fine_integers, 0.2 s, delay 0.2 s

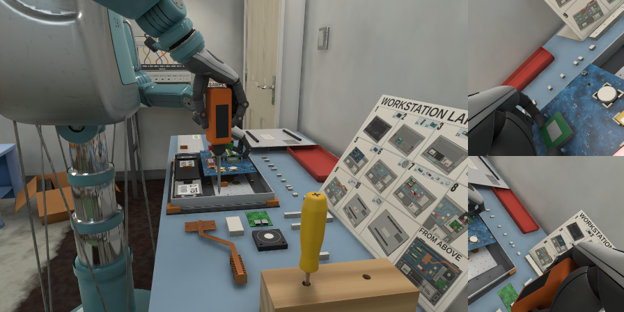R 337 -295 227, 2 0 -100, 97 26 2, 36, tips 15 19 124, 20 70 125, 4 70 125. L 411 1 43, 0 0 -100, -100 0 0, 20, tips 17 -22 108, 18 -69 108, 6 -45 62. Base. Camera 267 -908 348, 15 94 -30, 99 -16 0
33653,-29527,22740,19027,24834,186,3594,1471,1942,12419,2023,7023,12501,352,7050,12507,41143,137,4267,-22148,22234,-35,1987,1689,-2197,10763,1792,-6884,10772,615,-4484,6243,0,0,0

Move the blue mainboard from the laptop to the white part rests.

33606,-29521,22842,19026,24830,180,2105,1686,4845,11621,1934,5050,11920,381,6072,12157,41142,138,5409,-22147,22233,9,495,1822,-3971,10044,2065,-5213,9905,615,-4486,6231,13,25,2
